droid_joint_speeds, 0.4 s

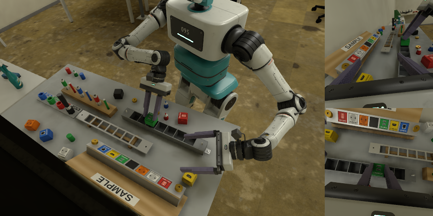R joints 70 6 -78 111 -137 97 71, 440 88 97, 50 21 -84, 38 -93 0, 39. L joints -23 44 29 110 -70 60 -64, 440 324 98, 64 -70 -32, -74 -67 -1, 128. Torso joints 364. Base. Camera 668 565 771, -34 -54 -77, -78 62 -9

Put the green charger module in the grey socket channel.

[-0.03, -0.01, -0.04, 0.00, -0.06, -0.02, 0.04, 0.77, 0.00, 0.00, 0.00, 0.00, 0.00, 0.00, 0.00, 0.00, 0.000, 0.000, 0.000, 0.000]
